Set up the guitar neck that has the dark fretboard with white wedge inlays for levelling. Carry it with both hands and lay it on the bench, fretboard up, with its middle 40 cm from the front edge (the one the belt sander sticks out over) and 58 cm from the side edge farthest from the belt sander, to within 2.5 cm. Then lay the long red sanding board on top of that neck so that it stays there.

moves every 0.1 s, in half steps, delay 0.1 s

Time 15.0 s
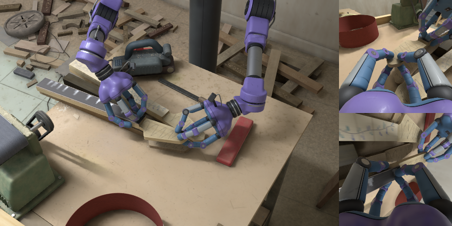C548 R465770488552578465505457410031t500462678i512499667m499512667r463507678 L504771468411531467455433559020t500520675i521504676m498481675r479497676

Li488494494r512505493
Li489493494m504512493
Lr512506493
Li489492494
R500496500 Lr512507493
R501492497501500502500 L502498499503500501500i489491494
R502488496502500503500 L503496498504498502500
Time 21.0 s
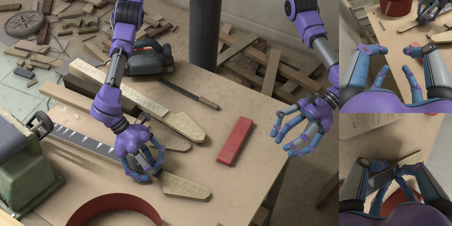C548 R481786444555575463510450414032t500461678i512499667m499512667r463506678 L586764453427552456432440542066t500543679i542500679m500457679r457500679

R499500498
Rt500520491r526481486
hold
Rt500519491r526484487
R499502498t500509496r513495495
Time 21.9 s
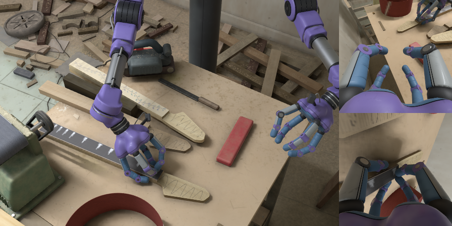C548 R481786443554575463510450414034t500459678i513499667m499513667r460508679 L586764453427552456432440542066t500543679i542500679m500457679r457500679

Rt500498501r500499500
Rt500495501i503500501m500503501r498498499
R500500500t500496501i501500500m500501500r499498499
R500498500t500489501i519500507m500519507r494495500
R500496500t500491502i520500509m501520509r497494501
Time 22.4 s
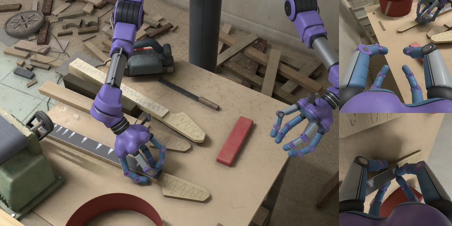C548 R481786443554575462510450414043t500456678i519499668m499519668r457506678 L586764453427552456432440542066t500543679i542500679m500457679r457500679

R501492502t500479501i532501509m501532509r484493500
R499486503t500469500i533501506m501533506r479496500
R501474502t500469499i527501503m500527503r480498500
R501464502t500476499r491500501
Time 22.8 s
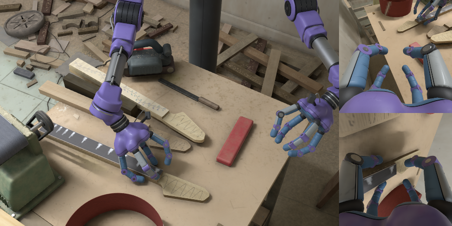C548 R481782443554575462510450414108t500429678i556500678m500556678r437500678 L586764453427552456432440542066t500543679i542500679m500457679r457500679

R508450502504500502500t500487499m500507501
R516440504508500509500t500510501i503500500r502500500
R529440511514498515500t500518502
R539446515518498519500t500517501m500501500
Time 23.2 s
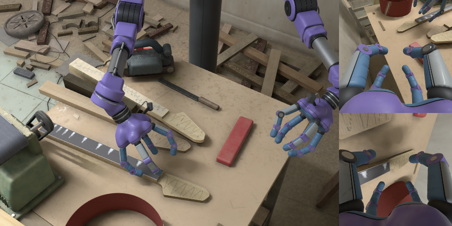C548 R484771445549581467513456411116t500428679i563500678m500563679r436500679 L586764453427552456432440542066t500543679i542500679m500457679r457500679

R550450517521498525500
R560456523523498528500
R569460527524498530500
R574466531524496530500
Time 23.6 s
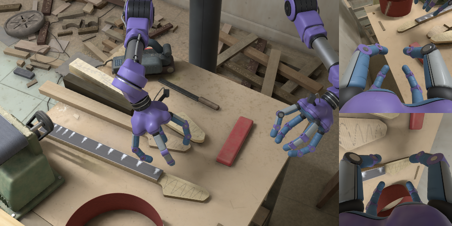C548 R495762450533592481521473406108t500436679i563500678m500564679r436500679 L586764453427552456432440542066t500543679i542500679m500457679r457500679

R584474537522496529500
R593484541521498527500
R598496545519498524500
R601506545514498520500
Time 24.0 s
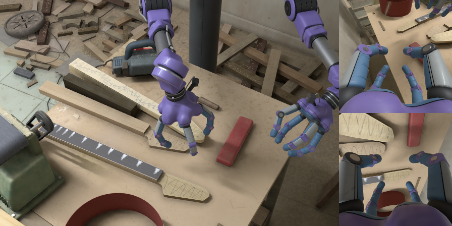C548 R513759459514599495526491404108t500436679i563500678m500564679r436500679 L586764453427552456432440542066t500543679i542500679m500457679r457500679

R600518548511498515500
R597528547507498512500
R594536547505498509500
R593542545500498504500
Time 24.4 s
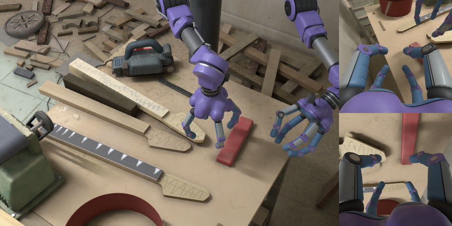C548 R531763468505600500527498404108t500436679i563500678m500564679r436500679 L586764453427552456432440542066t500543679i542500679m500457679r457500679

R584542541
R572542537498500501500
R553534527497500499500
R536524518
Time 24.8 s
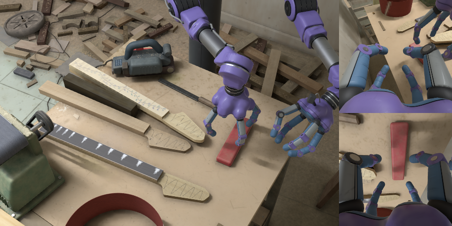C548 R549773477504600499528498404108t500436679i563500678m500564679r436500679 L586764453427552456432440542066t500543679i542500679m500457679r457500679

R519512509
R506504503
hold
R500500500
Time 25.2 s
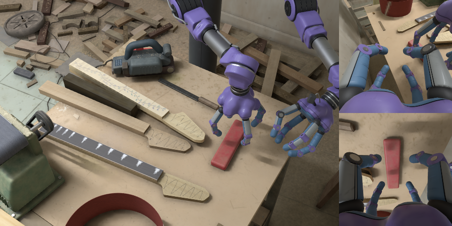C548 R551774478504600498528497404108t500436679i563500678m500564679r436500679 L586764453427552456432440542066t500543679i542500679m500457679r457500679

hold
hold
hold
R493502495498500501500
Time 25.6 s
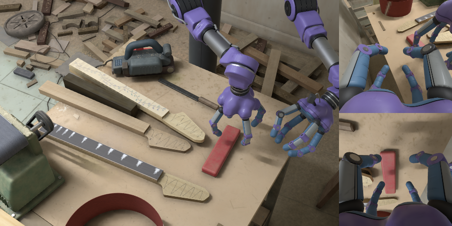C548 R551774478504600498528497404108t500436679i563500678m500564679r436500679 L586764453427552456432440542066t500543679i542500679m500457679r457500679

R485506490
R475512485497500502500
R467516480494500501500
R466524481
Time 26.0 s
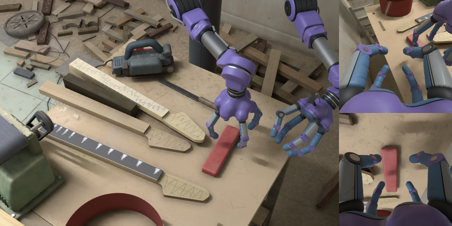C548 R548776476503600496528496404108t500436679i563500678m500564679r436500679 L586764453427552456432440542066t500543679i542500679m500457679r457500679

R472530484497500502500
R482536489
R493540495m500499500
R496538498t500503500i495500500m500494499r505500500
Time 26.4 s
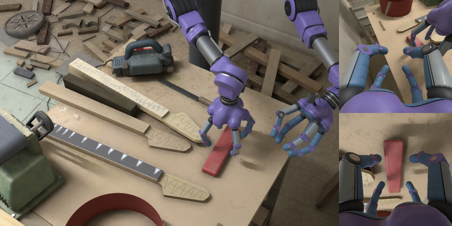C548 R542783473502600495528494404108t500436679i563500678m500564679r436500679 L586764453427552456432440542066t500543679i542500679m500457679r457500679

R499534498t500504500i496500500m500495500
R500524500t500505500i496500500m500495500r505500500
R500516500t500501500i500499500m500500501r500501500
Rt500503499i495500499m500495499r505500499
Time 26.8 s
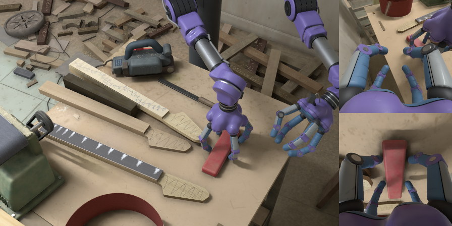C548 R542789472502600494528494404099t500440679i559500679m500559679r441500679 L586764453427552456432440542066t500543679i542500679m500457679r457500679

Rt500502500i498500500m500499500r502500500
Rt500503500i496500500m500495499r505500500
Rt500503501i497500501m500496501
Rt500511500i489500500m500489500r511500500
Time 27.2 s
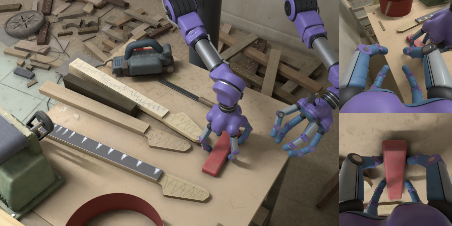C548 R542790472502600494528494404092t500443679i556500678m500555679r445500679 L586764453427552456432440542066t500543679i542500679m500457679r457500679

Rt500511500i489500500m500489500r512500500
Rt500512500i489500500m500495500r511500500
Rt500501499i497499499m499495498r503501499
Rt500503498i492498497m498489496r507502497
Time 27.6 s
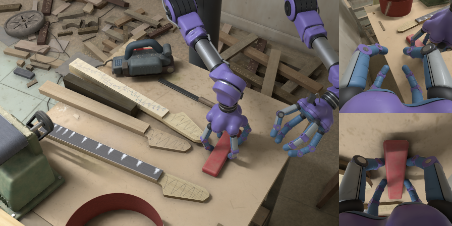C548 R542790472502600494528494404080t500451680i550502680m501551680r451499680 L586764453427552456432440542066t500543679i542500679m500457679r457500679

Rt500506496i487497495m498484494r511502495
R500500500m498486496r511504496
Ri489497497
Rm497488497
Rr510505497
Ri490496497r510506497
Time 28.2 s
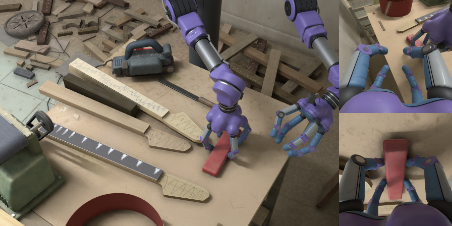C548 R542790473502600494528494404079t500450678i549501678m502548678r452498678 L586764453427552456432440542066t500543679i542500679m500457679r457500679

hold
R502498499
hold
hold
Ri489495497m495488497r510507497
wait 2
R500490500
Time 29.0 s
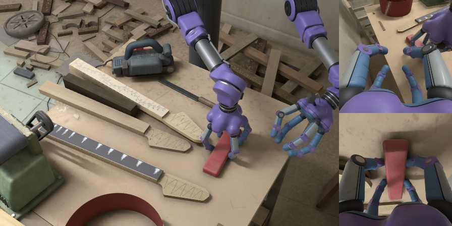C548 R542790472502600494528494404079t500450678i549501678m502549679r452499678 L586764453427552456432440542066t500543679i542500679m500457679r457500679

R500480500i489494497r510507497
R498468501498502501500
R497456502498506501500
R496452500500512500500
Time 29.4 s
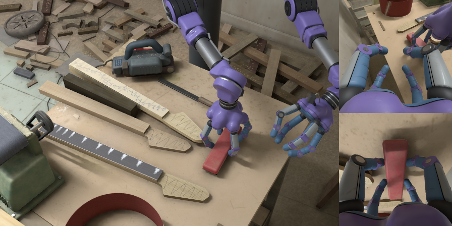C548 R542785473502600494527493404079t500450678i549501678m502549679r452499678 L586764453427552456432440542066t500543679i542500679m500457679r457500679

R493456500500518500500i489493497m494488496r510508497
R486464496501526502500
R483472498501532502500
R479478496499536503500
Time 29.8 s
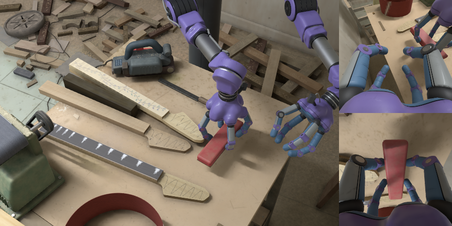C548 R540776472501600493511493401079t500450678i549501678m502548678r452499678 L586764453427552456432440542066t500543679i542500679m500457679r457500679

R477482497499536503500
R472482496501536502500m493488496
R469482495501538502500
R465484495499538503500
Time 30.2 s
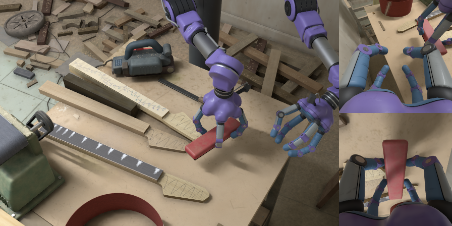C548 R535772471498600494484493401079t500450678i549501678m502548678r452499678 L586764453427552456432440542066t500543679i542500679m500457679r457500679

R460484495499536503500
R456486496499536503500
R451486496499536503500i489492496m492488496
R444488496499538503500
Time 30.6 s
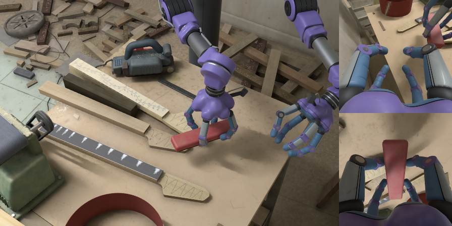C548 R526769470494600494458492410079t500450678i549501678m502548678r452499678 L586764453427552456432440542066t500543679i542500679m500457679r457500679

R434490494498538501500
R425492495500536500500
R418492495500536500500
R409494495498536501500
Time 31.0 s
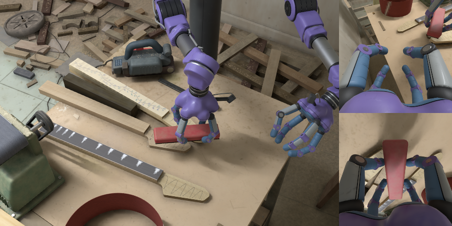C548 R511767469492600495435492425079t500450678i549500678m501548678r452499678 L586764453427552456432440542066t500543679i542500679m500457679r457500679

R402498495498536501500
R396502496500532500500
R390502495500530500500
R387504497498526501500
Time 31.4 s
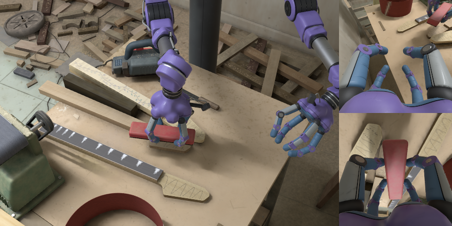C548 R490767468492600497418491444079t500450678i549500678m501548678r452499678 L586764453427552456432440542066t500543679i542500679m500457679r457500679

R386506495497524499500
R387510497499520498500
R387510497499518498500
R387512497499516498500
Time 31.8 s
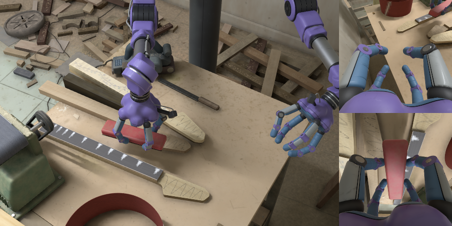C548 R463769467492600497409492460079t500450678i549500678m501548678r452499678 L586764453427552456432440542066t500543679i542500679m500457679r457500679

R390512497499514498500
R401512497499510498500
R416510498500508500500
R439508499500506500500
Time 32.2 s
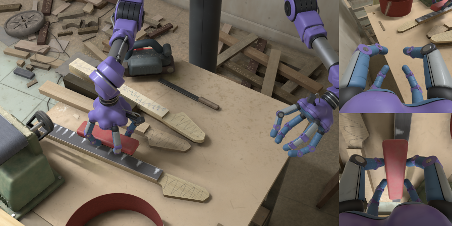C548 R441772466494600498405493468079t500450678i549500678m501548678r452499678 L586764453427552456432440542066t500543679i542500679m500457679r457500679

R461504497498504501500
R481500499
hold
hold
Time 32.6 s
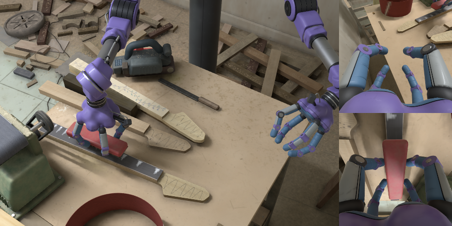C548 R436772466493600497405493470079t500450678i549500678m501548678r452499678 L586764453427552456432440542066t500543679i542500679m500457679r457500679

hold
R502504499
R502512499
R502520499
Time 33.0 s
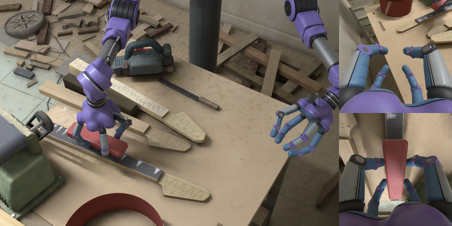C548 R436774466493600497405493470079t500450678i549500678m501548678r452499678 L586764453427552456432440542066t500543679i542500679m500457679r457500679

R502526499500502500500
R502532499
R502532499
R502526499
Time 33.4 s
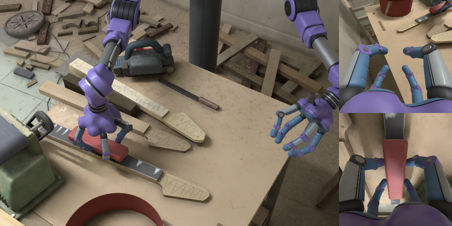C548 R436779466493600498405493471079t500450678i549500678m501548678r452499678 L586764453427552456432440542066t500543679i542500679m500457679r457500679

R502518499
R500510500
R500506500
R500502500
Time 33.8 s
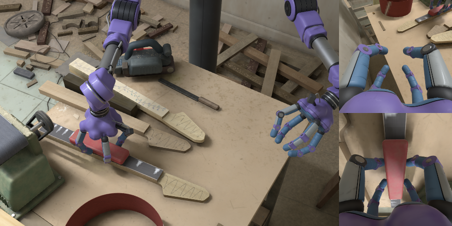C548 R436783465493600498405493470079t500450678i549500678m501548678r452499678 L586764453427552456432440542066t500543679i542500679m500457679r457500679

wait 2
R500500500t500505499i492496498m496491497r508504497
Rt500502499i497498499m498497499r503502499
Rt500499500i501500500m500501500r499500500
Rt500497500i503500500m500503500r497501500
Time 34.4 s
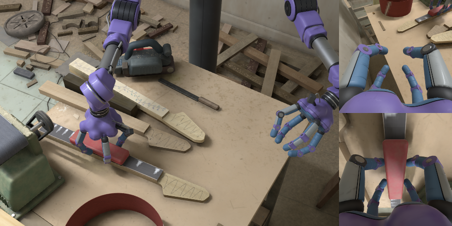C548 R436783465493600497405493471081t500449678i550502678m502549678r451498678 L586764453427552456432440542066t500543679i542500679m500457679r457500679

Rt500495500i504499500m499505500r495501500
Rt500496500
Rt500498500
Ri503500500m500503500r497501500
Rt500494501i508500501m499508501r492501501
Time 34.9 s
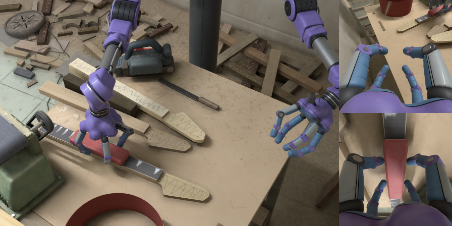C548 R436783465493600497405493471090t500444678i554501678m501554678r446499678 L586764453427552456432440542066t500543679i542500679m500457679r457500679

R500494500t500491501i511500501m499511501r489501501
R500486500m499509500
R500476500
R501466502t500498500
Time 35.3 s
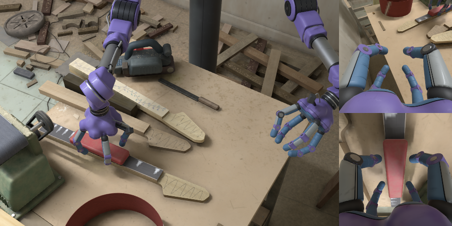C548 R437781465493600497405493471108t500436679i564501679m500564679r436500679 L586764453427552456432440542066t500543679i542500679m500457679r457500679

R502454508
R503446517
R505440532
R507438544
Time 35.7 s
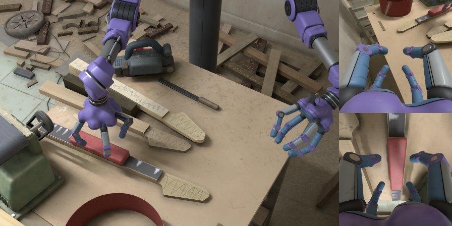C548 R437771468493600497405492470110t500435679i564501679m500565679r435500679 L586764453427552456432440542066t500543679i542500679m500457679r457500679

R509442551502500499500
R508450549
R508464537
R504476523
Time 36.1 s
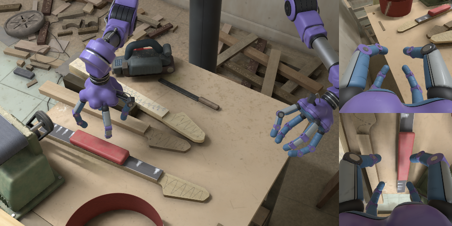C548 R439759478493600496405492470111t500435679i565501679m500565679r435500679 L586764453427552456432440542066t500543679i542500679m500457679r457500679

R502490511
hold
hold
hold
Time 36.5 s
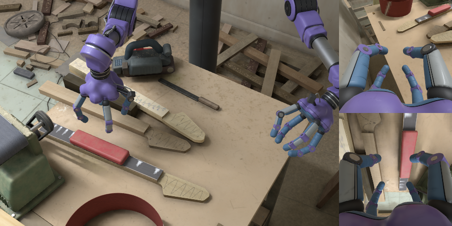C548 R439757480493600497405493470111t500435679i565501679m500565679r435500679 L586764453427552456432440542066t500543679i542500679m500457679r457500679

R500498500
hold
hold
hold
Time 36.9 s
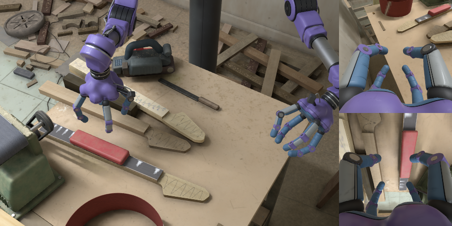C548 R439757480493600498405493470111t500435679i565501679m500565679r435500679 L586764453427552456432440542066t500543679i542500679m500457679r457500679

hold
hold
hold
hold
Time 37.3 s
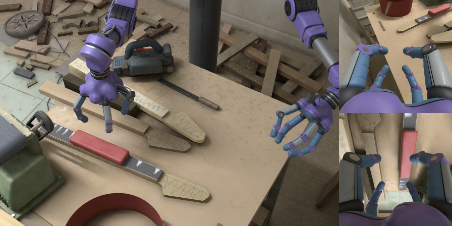C548 R439757480494600498405493470111t500435679i565501679m500565679r435500679 L586764453427552456432440542066t500543679i542500679m500457679r457500679

hold
hold
hold
hold
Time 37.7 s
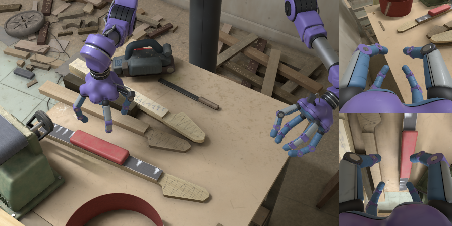C548 R439757480494600498405493470111t500435679i565501679m500565679r435500679 L586764453427552456432440542066t500543679i542500679m500457679r457500679

done
